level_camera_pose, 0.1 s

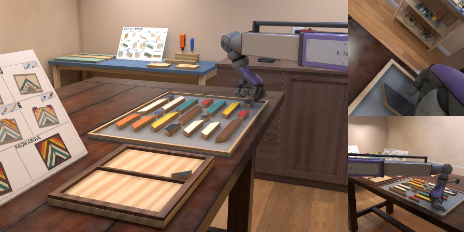R 282 367 1546, -19 98 7, 92 20 -34, 18, tips 17 22 105, 17 73 105, 7 36 86, -8 31 78, -18 32 70. Base. Camera 392, 0 27 96, 100 -1 0
R571592636481598507592520466018t500500500i500500500m500500500r500500500l500500500 B500500500

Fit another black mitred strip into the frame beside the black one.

R571594637481598507592520466012t501505500i501495500r500500499
